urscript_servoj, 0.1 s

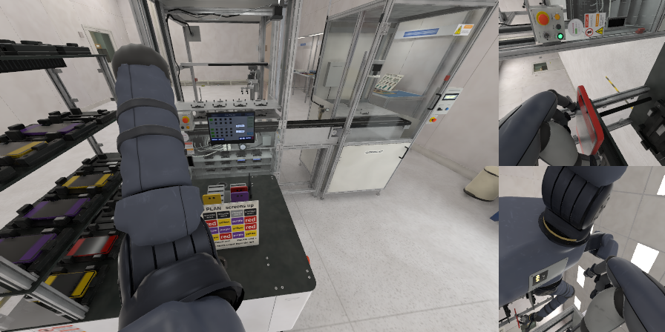R joints 27 82 -47 132 6 77 36, 227 -143 354, -14 98 -15, -59 4 80, 70, tips 15 -12 123, 15 101 125, 6 43 74, -10 40 66, -21 39 60. L joints -14 131 -76 85 69 -26 63, 62 874 273, -74 34 -58, -45 -89 5, 45, tips 15 -9 125, 15 -93 126, 7 -45 63, -10 -42 56, -22 -41 51. Torso joints 763. Base. Head 57 34. Camera 98 75 643, 45 69 -57, 84 -54 0
servoj([0.4787, 1.4284, -0.8233, 2.2989, 0.1049, 1.3406, 0.6308]) # right
rq_move(70) # right
set_thumb([0.015, -0.012, 0.123]) # right
set_index([0.015, 0.101, 0.125]) # right
set_middle([0.006, 0.043, 0.074]) # right
set_ring([-0.010, 0.040, 0.066]) # right
set_little([-0.021, 0.039, 0.060]) # right
servoj([-0.2443, 2.2892, -1.3231, 1.4763, 1.2083, -0.4618, 1.1063]) # left
rq_move(135) # left
set_thumb([0.015, -0.009, 0.125]) # left
set_index([0.015, -0.093, 0.126]) # left
set_middle([0.007, -0.045, 0.063]) # left
set_ring([-0.010, -0.042, 0.056]) # left
set_little([-0.022, -0.041, 0.051]) # left
set_torso([0.763])
set_base([0.000, 0.000, 0.0000])
set_head([1.0006, 0.6009])

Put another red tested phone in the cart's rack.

servoj([0.4777, 1.4309, -0.8234, 2.3025, 0.1052, 1.3396, 0.6283]) # right
set_thumb([0.015, -0.013, 0.124]) # right
set_index([0.015, 0.106, 0.123]) # right
servoj([-0.2152, 2.2362, -1.3975, 1.4007, 1.2693, -0.4592, 1.1112]) # left
rq_move(175) # left
set_thumb([0.016, -0.033, 0.122]) # left
set_index([0.016, -0.068, 0.126]) # left
set_little([-0.021, -0.042, 0.052]) # left
set_base([0.000, 0.000, 0.0001])
